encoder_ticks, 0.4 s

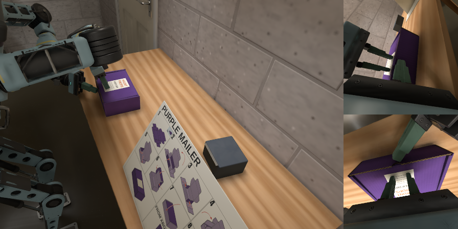R joints 120 2 -112 99 -104 72 108, 452 42 89, 27 -3 -96, 12 99 0, 30. L joints 93 45 -128 124 118 48 -139, 400 57 62, 63 -76 -18, -24 3 -97, 0. Torso joints 428. Base. Camera 243 -814 677, 42 61 -67, 85 -52 6
3413,2075,778,3173,869,2868,3271,30,3104,2560,596,3456,3392,2596,463,0,428,0,0,2048

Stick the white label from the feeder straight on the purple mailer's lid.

3454,2119,801,3226,901,2887,3265,30,3105,2572,590,3487,3398,2606,439,0,427,0,0,2048
